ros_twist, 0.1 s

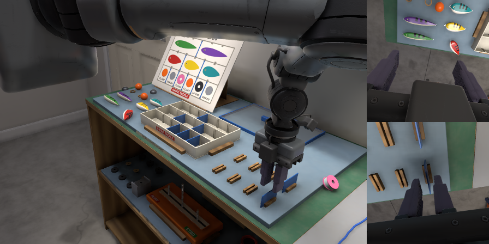R 359 -383 75, 0 0 -100, 1 -100 0, 22. L 389 367 288, 0 0 -100, 0 -100 0, 94. Base. Camera -153 -692 510, 56 70 -45, 78 -62 1

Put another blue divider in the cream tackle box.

right_twist: {linear: {x: 0.000, y: -0.001, z: -0.065}, angular: {x: 0.00, y: 0.00, z: 0.00}}
right_gripper: {position: 0.022}
left_twist: {linear: {x: 0.000, y: 0.000, z: 0.000}, angular: {x: 0.00, y: 0.00, z: 0.00}}
left_gripper: {position: 0.094}
cmd_vel: {linear: {x: 0.000, y: 0.000}, angular: {z: 0.00}}
